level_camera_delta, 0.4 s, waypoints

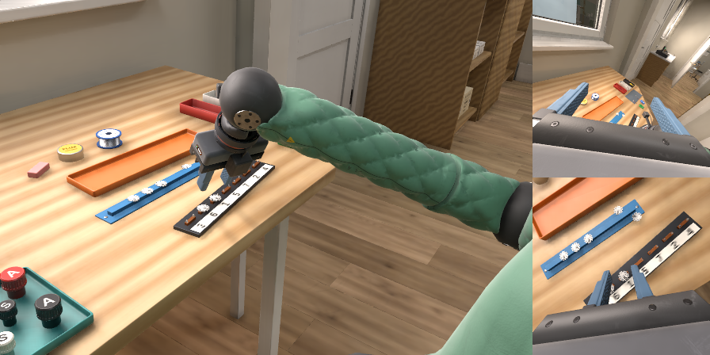R -67 432 780, -28 86 42, 83 0 56, 35. L -247 78 641, 6 22 97, 99 -13 -4, 110. Camera 481, 2 48 88, 100 -5 0

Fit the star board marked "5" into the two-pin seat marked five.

R499503500500500500500 L500500500500500500500
